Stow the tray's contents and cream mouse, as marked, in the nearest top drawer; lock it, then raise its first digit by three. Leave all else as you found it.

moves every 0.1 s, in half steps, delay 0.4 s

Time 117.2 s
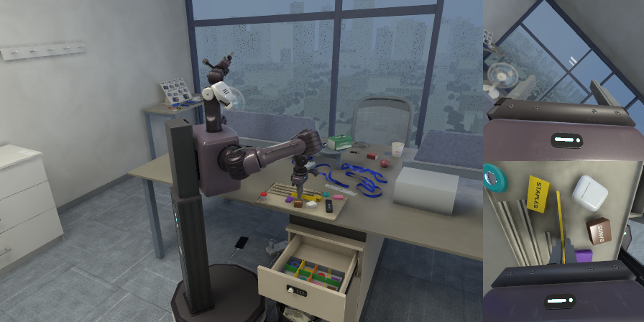C523 R563711636500600500450500413003e560612567 L472543737521470593566435464110e454633737

R497488497
R497472497
R499450498e492470499
R498434491
R490442459498492501500
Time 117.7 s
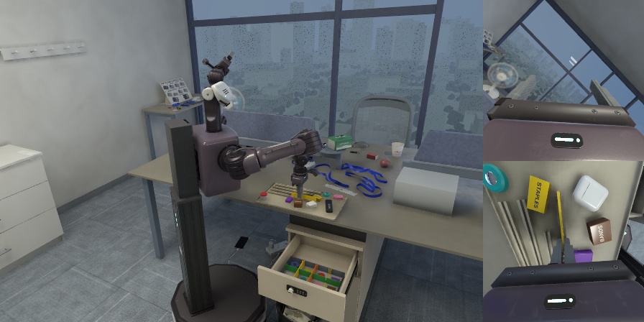C523 R563711636500600500450500413002e560612567 L472543738521470593566435464110e454633737

R483462426498482501500
R481484404498478501500
R479498396498476501500
R476504395501476502500e479500403
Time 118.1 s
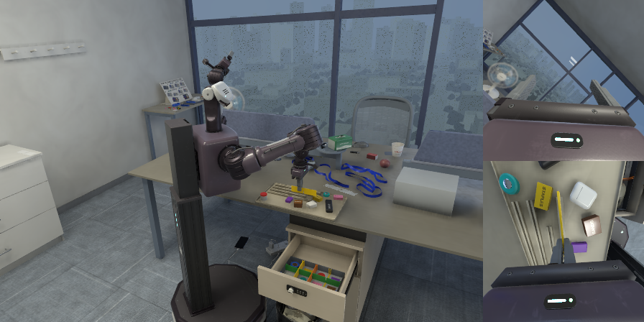C523 R562701635501600500450501413002e558606565 L472543738521470593566435464110e454633737

R477506394498476501500
R479512396498474501500
R483522398498472501500
R489534402498470501500
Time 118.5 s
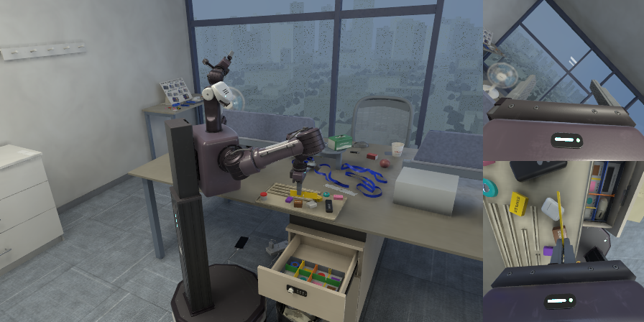C523 R558697613500600500467500406002e556603546 L472543737521470593566435464110e454633737

R493548410500470503500
R497562422500468503500
R505572434498464501500
R512580446500464500500
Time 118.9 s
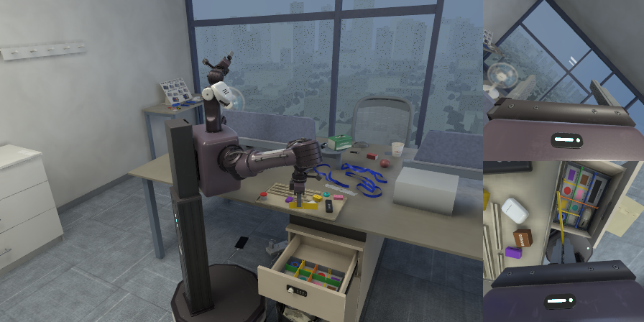C523 R554700593499600499484499401002e549607524 L472543737521470593566435464110e454633737

R514588454500466500500e492552484
R518594462500466500500e497558487
R520596465500466500500e502554496
R519596466500468500500e504548505 Le499502498
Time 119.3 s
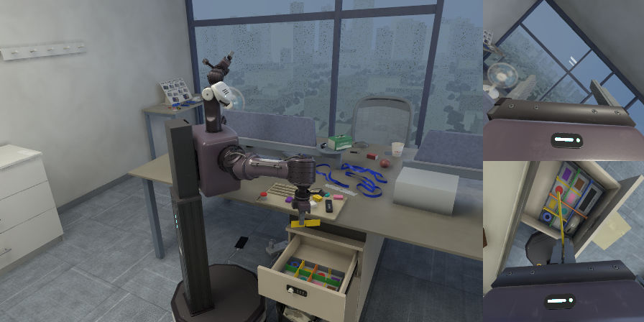C523 R555716574497600499513499401002e542617510 L472543737521470593566435464110e454633737

R519596466500468500500
R520596468500466500500
R521596469500466500500e515542521
R528586477500466500500e519538526
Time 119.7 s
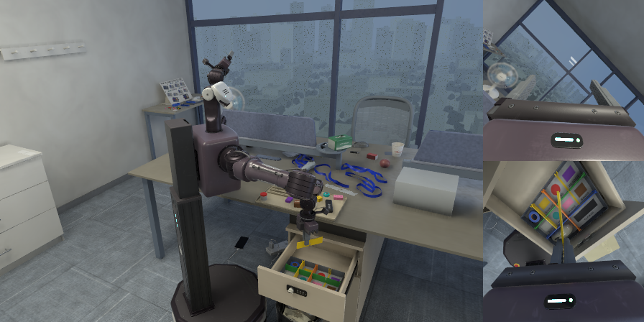C523 R559734566497600498535499406002e541629507 L472543737521470593566435464110e454633737

R537572485500466500500e524530535
R546548499500464500500e522526536
R547528510501464502500e521524537
R546518514501468502500
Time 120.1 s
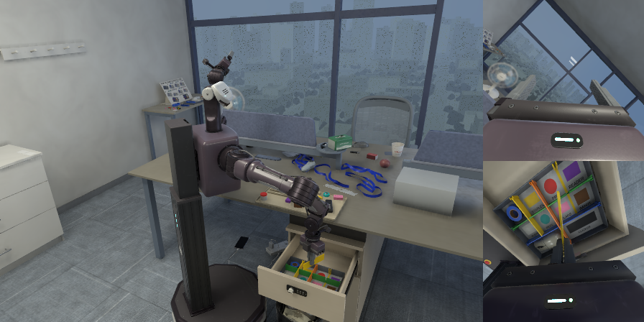C523 R564759558496600496560499420002e544638511 L473543737521470593566435464110e454633737

R540518514500472500500
R529520510500480500500
R519524507500490500500
R508524504
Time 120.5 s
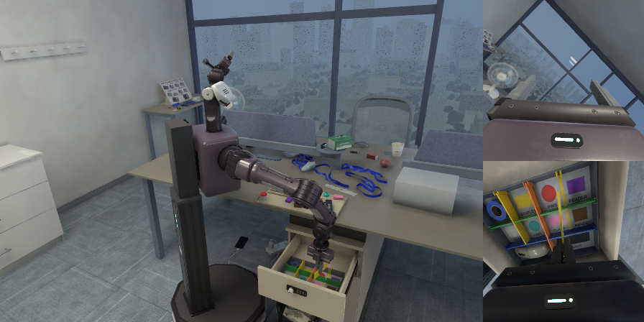C523 R574769559496600496579500439002e548644519 L473543737521470593566435464110e454633737

R501522502
R500512500
hold
hold
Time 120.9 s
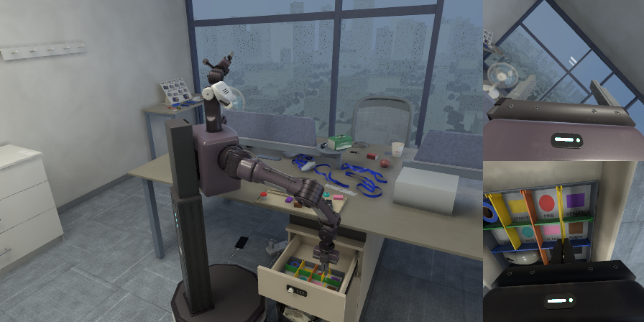C523 R580775561496600495586501449002e552647526 L473543737521470593566435464110e454633737

hold
hold
hold
R498498501
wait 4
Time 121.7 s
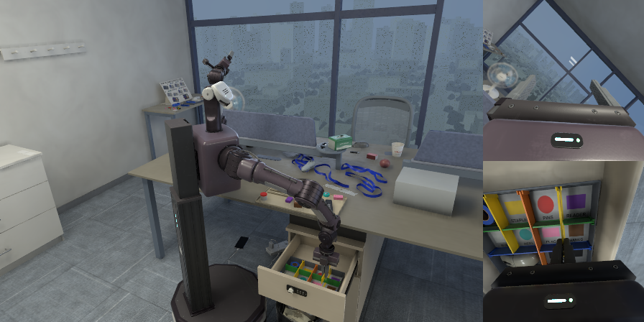C523 R581777561497600495586500449002e552649528 L473543737521470593566435464110e454633737

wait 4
R501498502499498498500
R501500504
R501506504
R500512500
R500514500
R500512500
R501506504
